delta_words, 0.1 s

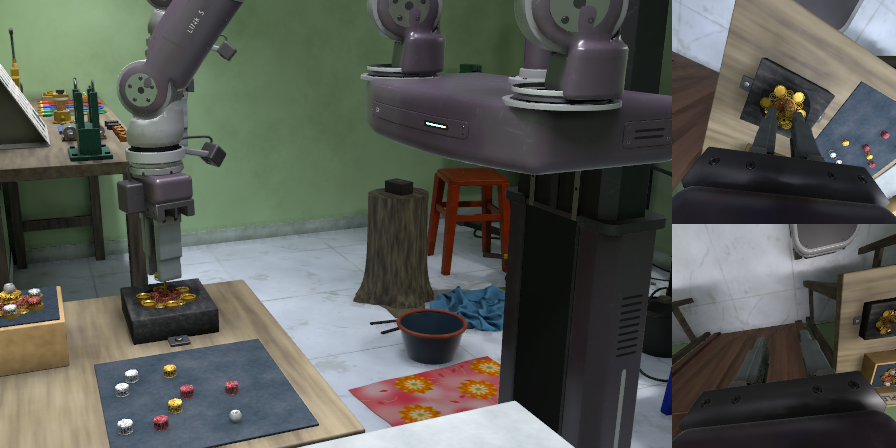R -254 186 1175, -1 100 0, 40 0 -92, 45. L -216 307 893, 1 100 0, 61 0 -79, 23. Base. Camera 1180, 0 27 96, 100 0 0

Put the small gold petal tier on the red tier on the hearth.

R right 0 L down 4 away 1 close 2 B500500500
